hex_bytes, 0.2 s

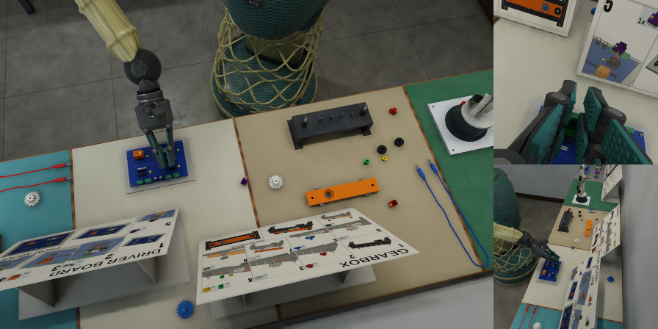R -202 837 330, 17 62 -76, -98 1 -21, 12. Base. Camera 924, 1 94 35, 100 -1 0

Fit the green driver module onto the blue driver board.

7D381F82C800800800FFF800800800
